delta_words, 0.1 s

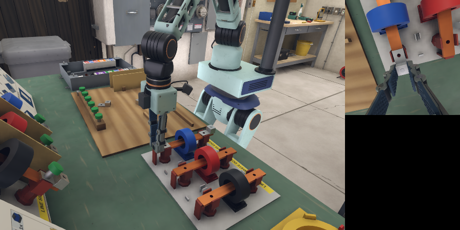R -25 409 566, 0 100 0, 52 0 -85, 24. Base. Camera 491, 3 48 87, 100 -5 0

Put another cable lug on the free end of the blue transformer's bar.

R down 1 tipaway 0 open 14 B500500500
